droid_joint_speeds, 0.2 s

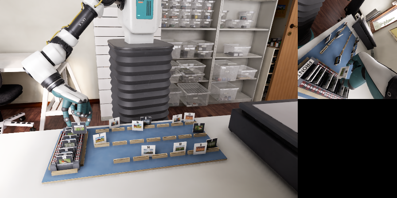R joints 6 44 98 77 -77 -79, 432 -357 113, 26 -4 -97, 18 98 1, 27, tips 15 18 124, 15 76 126, 7 43 69, -10 41 61, -22 40 55. Torso joints 388. Base. Camera 1065 -333 460, -86 31 -39, 33 94 2

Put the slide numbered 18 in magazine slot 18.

[0.97, -0.37, -1.18, -0.30, -0.54, -0.66, 0.87, 0.000, 0.000, 0.000, 0.000, 0.000, 0.000, 0.000, 0.000, 0.000, 0.000, 0.000, 0.000, 0.000, 0.000, 0.000, 0.000, 0.000, 0.000, 0.00]
